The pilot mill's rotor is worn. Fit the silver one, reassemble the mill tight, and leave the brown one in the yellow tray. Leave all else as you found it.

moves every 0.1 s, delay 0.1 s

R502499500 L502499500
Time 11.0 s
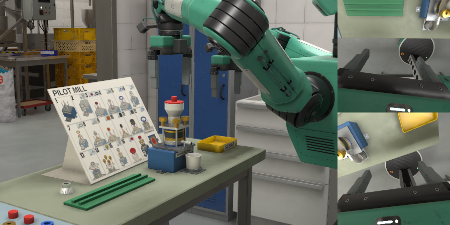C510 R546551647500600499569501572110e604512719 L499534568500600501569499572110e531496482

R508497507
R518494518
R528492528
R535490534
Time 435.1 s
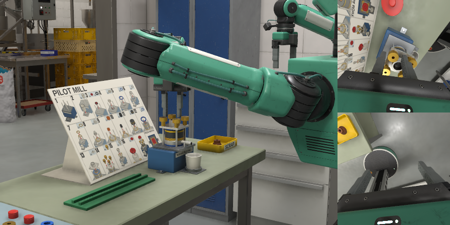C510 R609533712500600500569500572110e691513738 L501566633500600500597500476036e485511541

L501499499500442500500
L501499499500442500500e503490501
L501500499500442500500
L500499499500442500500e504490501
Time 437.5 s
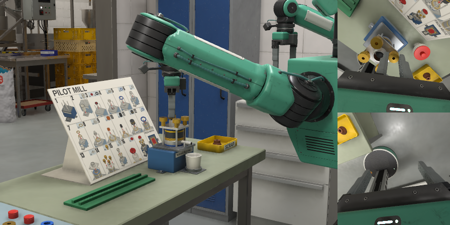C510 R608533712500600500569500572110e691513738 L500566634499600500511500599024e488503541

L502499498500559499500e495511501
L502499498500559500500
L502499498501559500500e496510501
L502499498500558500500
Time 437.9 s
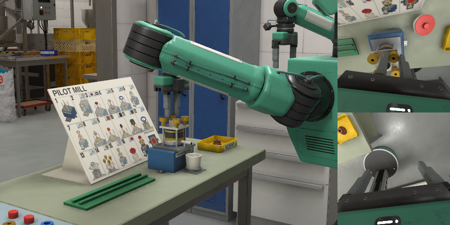C510 R609533713500600500569500572110e691512738 L500566634499600500584500555024e486508541

L502499497500558500500e497509502
L501499497500559500500
L501499497500559500500e497508502
L501499497500559500500
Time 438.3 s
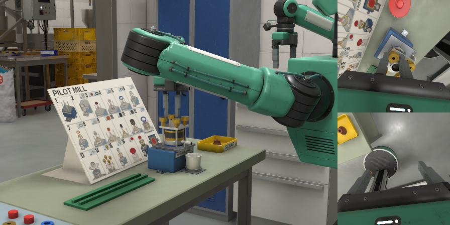C510 R609534713500600500569500572110e691513738 L501567634500600501596500471024e485512541

L501499498500559500500
L501499498500558500500e498507503
L500499498500558500500
L500499498500559501500e498506502
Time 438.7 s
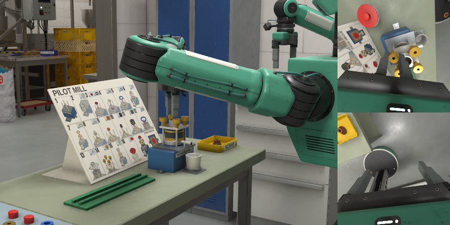C510 R609533712500600500569500572110e691512738 L501567634500600500539500408024e484515542

L500499498501559501500
L500499498501558500500
L500499498501558500500e498508502
L500499499501559500500
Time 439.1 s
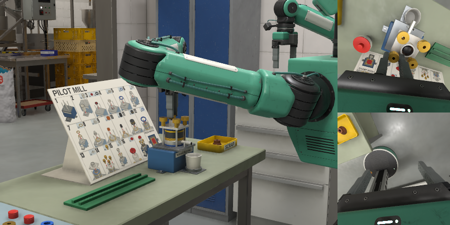C510 R609533712500600500569500572110e691512738 L501567634500600500453500412024e483519542

L501499499501559500500e499504502
L501499499501554500500
L501499499501533500500
L501499499500512500500
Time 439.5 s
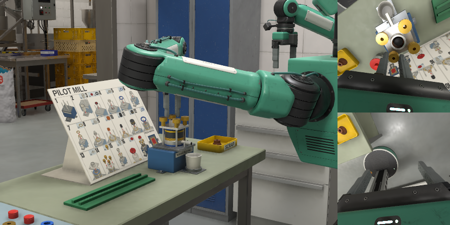C510 R608533712500600500569500572110e691512738 L501567633500600500402500478024e482521542

hold
hold
L501499499500475500512
L501499499500451499500e501495499
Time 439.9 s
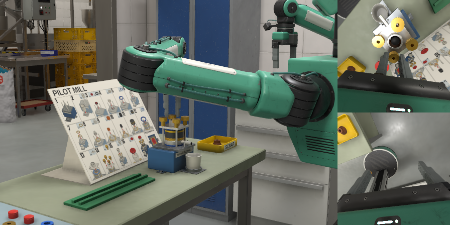C510 R609533712500600500569500572110e691512738 L501567633500600500401500488024e482521542

L501499499500443499500
L501499499500442500500e502492501
L501499499499442500500
L501499499499442500500e502491501
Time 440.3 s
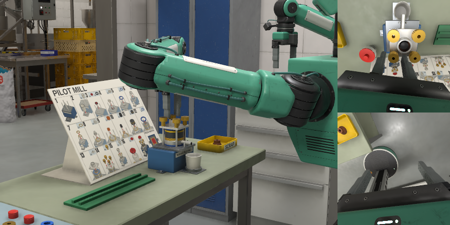C510 R609533712500600500569500572110e691512738 L501567633500600501439501421036e483519542

L500499499500442500500
L500499500500442500500
L501499499500441500500e502493502
L501499499499441500500
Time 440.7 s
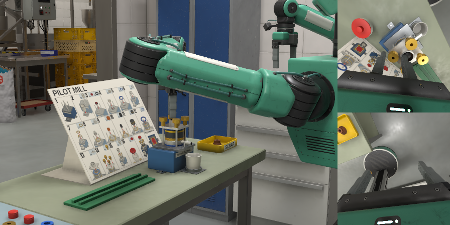C510 R609533712500600500569500572110e691512738 L501567633500600500522500402036e483516541

L501499499499442500500e502492501
L501499499500442500500
L501499499500442500500e503491500
L500499499500442500500
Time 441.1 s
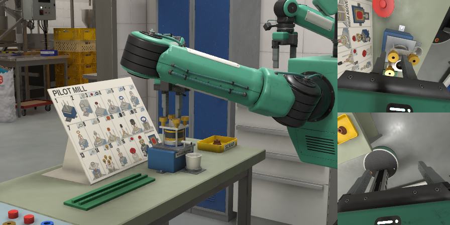C510 R609533712500600500569500572110e691512738 L501566633500600500589500455036e484513541

L500499500500442500500e503490502
L501500499500442499500
L501499499500442500500e503491501
L501499499500442500500
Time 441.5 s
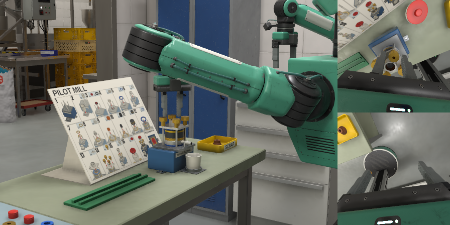C510 R609533712500600500569500572110e691512738 L501567633500600500592500540036e486508541

L501499499500442500500e504490502
L501500499500442499500
L501499499500442499500e504489502
L500499499499442500500
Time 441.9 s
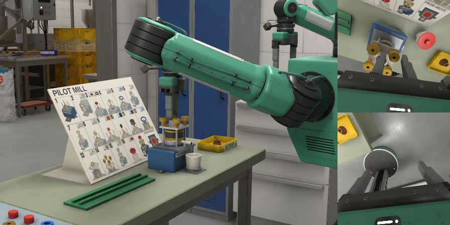C510 R609533712500600500569500572110e691513738 L501567633500600501527499596036e488505541

L500499499499442500500e505487503
L501500499500442500500
L501499499500442500500e506488502
L501499499500446500500
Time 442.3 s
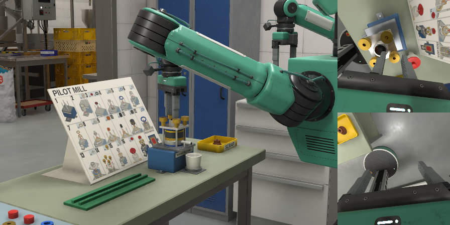C510 R609533712500600500569500572110e691512738 L501567633500600500443500582036e490499541

L501499499500466500500
L501499499500488500500
hold
hold
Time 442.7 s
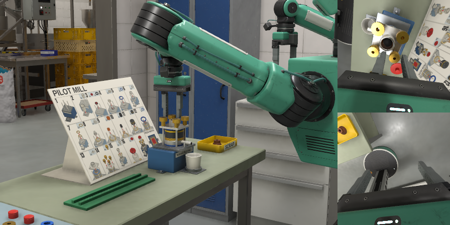C510 R609533712500600500569500572110e691512738 L501567633500600500410500543036e491496542

L500499499500524500464
L501499499500549500500e495510501
L500500499501558500500
L502500498501559500500e495511502
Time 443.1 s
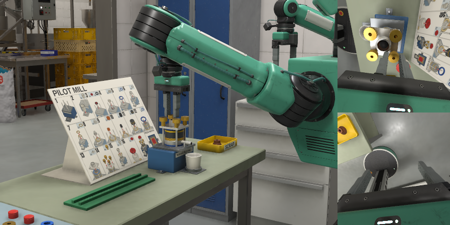C510 R608533712500600500569500572110e691513738 L500566634500600500430500572024e490498541

L502500498500559500500
L502500498500559500500
L502500498501559500500e495511501
L502499498501559500500
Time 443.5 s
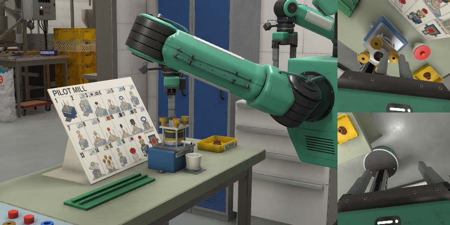C510 R609533713500600500569500572110e691512738 L500567634500600500511500599024e488504541

L502499498500558500500
L502499497500558500500e496510501
L502499497500559500500
L502499497500559500500e497509502
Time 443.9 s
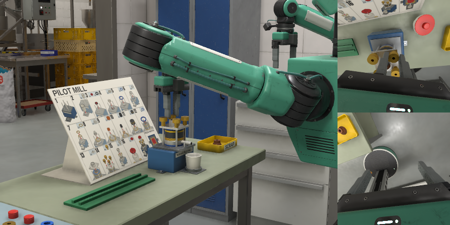C510 R608533713500600500569500572110e691512738 L500567634500600500584500555024e486508541

L502499497500559500500
L501499497500559500500e497508502
L501499497500559500500
L501499497500559500500e497508502
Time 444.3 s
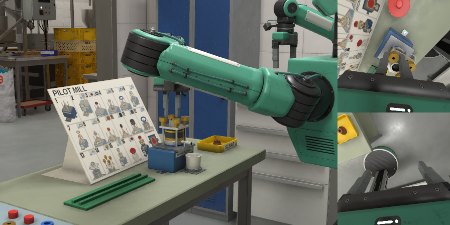C510 R609533713500600500569500572110e691512738 L501567634500600501595500469024e485512541

L501499497500559501500
L501499498500559501500e497508502
L502499498500559500500
L503499498500560500500e498507502
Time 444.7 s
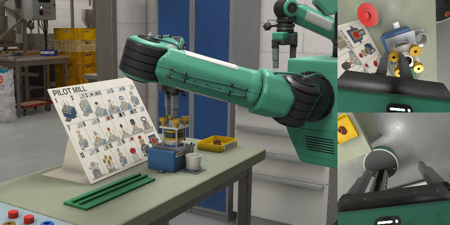C510 R608533712500600500569500572110e691512738 L500567633500600501538501408024e484515541

L502500498500560500500
L502500498500561500500e498506503
L501500498500560500500
L500500498500556501500
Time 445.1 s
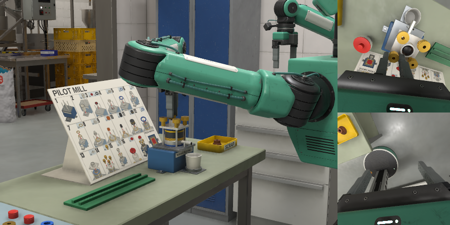C510 R609533712500600500569500572110e691513738 L501567634500600500452500412024e483518542

L500500499500535500500
L500500499500513500500
hold
hold
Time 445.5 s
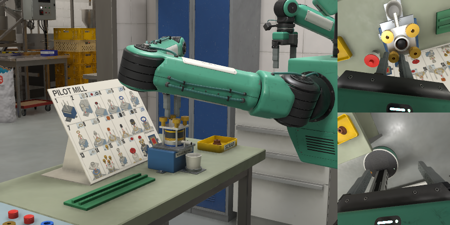C510 R609533712500600500569500572110e691512738 L501567633500600500415500448024e482521542

L501499499500523500500e500499501
L501499499501541500500
L501499499501530500500
L501499499500512500500
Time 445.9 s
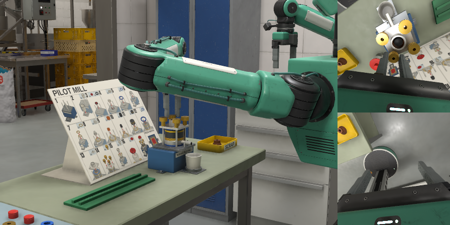C510 R609533712500600500569500572110e691513738 L501567633500600500403500475024e482521542

hold
hold
L501499500501500500540
L501499500501500500540
